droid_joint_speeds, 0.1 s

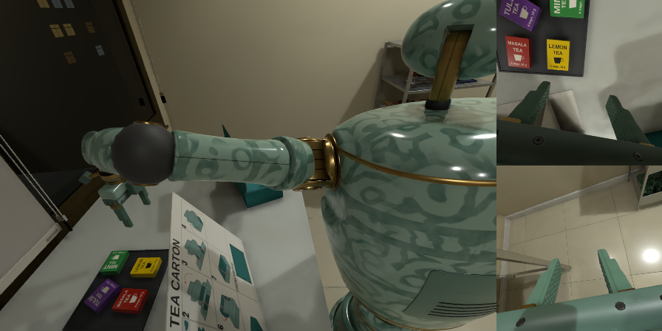R joints 26 21 -17 133 68 -129 -99, 476 -189 130, 64 16 -75, 2 -98 -18, 50. L joints 52 131 -74 89 -86 87 10, 118 702 199, 0 -1 -100, 98 -20 0, 77. Torso joints 365. Base. Camera -366 322 631, 84 8 -54, 1 -99 -13

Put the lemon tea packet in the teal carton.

[0.00, 0.00, 0.00, 0.01, 0.00, -0.01, 0.01, 0.54, 0.39, -0.13, -0.82, -0.17, 0.11, -0.59, 0.31, 0.30, 0.000, 0.000, 0.000, 0.00]
